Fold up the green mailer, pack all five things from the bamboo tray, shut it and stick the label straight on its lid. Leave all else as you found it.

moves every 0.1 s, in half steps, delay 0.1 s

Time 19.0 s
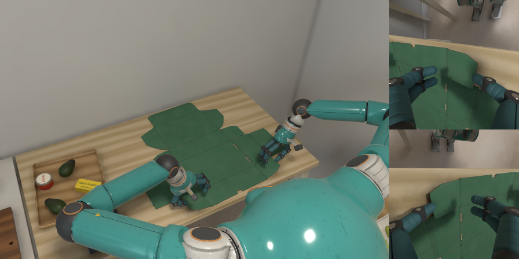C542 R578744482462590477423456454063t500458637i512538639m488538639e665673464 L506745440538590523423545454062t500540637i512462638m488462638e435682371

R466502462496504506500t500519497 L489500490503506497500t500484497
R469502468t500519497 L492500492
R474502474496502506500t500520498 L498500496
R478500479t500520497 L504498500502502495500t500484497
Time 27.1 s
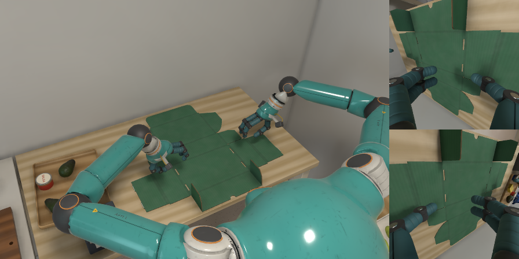C542 R559726502450585485427449454061t500460638i512538639m488538639e653673472 L486727463539586534421550464061t500540638i512462638m488462638e434675374

R473550594508502494500 L434548574
R466554589 L443552575
R468562573 L456560565e533530551
R476568556 L465566550501500502500
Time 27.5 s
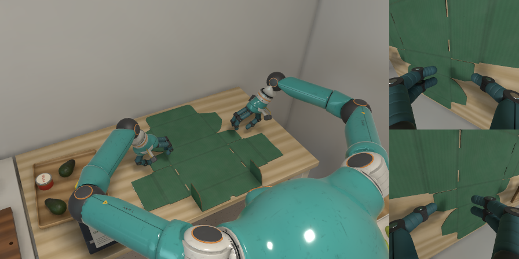C542 R553736522453588489426454452061t500460638i512538639m488538639e638680478 L472737478534587534419546464061t500539638i512462638m488462638e440680384

R486562532 L480560530
R495550513 L492548512
R499528503 L499526503
hold
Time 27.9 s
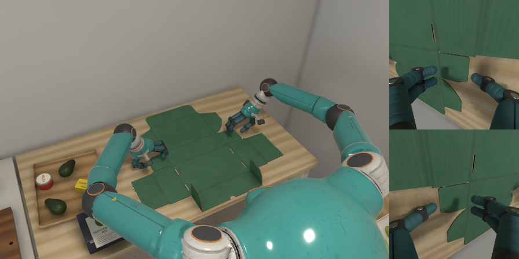C542 R551748528453588489425454452061t500460638i512538639m488538639e627688479 L468748484534588534418546464061t500539638i512462638m488462638e445686390

R499502498 L502502499
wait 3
R500502500 L500502500
R500504500 L500504500
R499506503 L500506500
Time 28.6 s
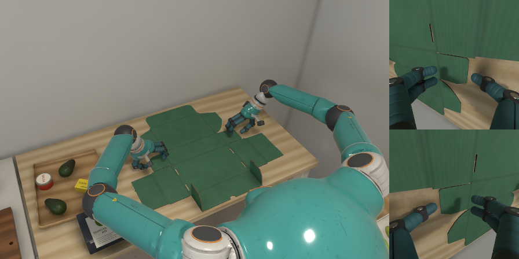C542 R551748528453588490425454452060t500461638i512538639m488538639e627688479 L468749484534588534418545464060t500539638i512462638m488462638e445686390

R499508503 L500508500
R496508500 L503510503
R487508495 L511508506
R481506491 L519508509
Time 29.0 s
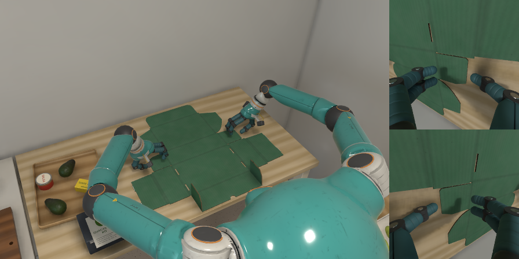C542 R550748528453588490425454452059t500462637i512538639m488538639e627688479 L468749484533588535418545464059t500538637i512462638m488462638e446687390

R478506490 L523508512t500502501
R483506490 L519506509t500503501
Rt500497501 L511506506
Lt500502502
